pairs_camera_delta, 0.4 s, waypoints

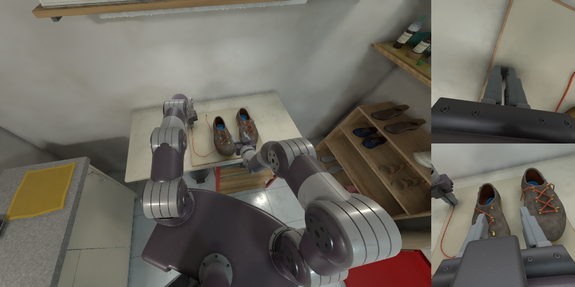R 120 -37 822, -19 -57 80, 98 -16 12, 56. L -167 -120 1050, -4 44 90, 94 -29 19, 11. Base. Camera 1748, 0 -54 -84

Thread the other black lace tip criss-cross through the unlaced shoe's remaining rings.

R: position x=+1 y=+0 z=+0 | L: position x=+0 y=+1 z=+0 rotation rx=+0.1 ry=+0.0 rz=+0.0 grip=-11 | base forward=+0 left=+0 turn_left=-0.1
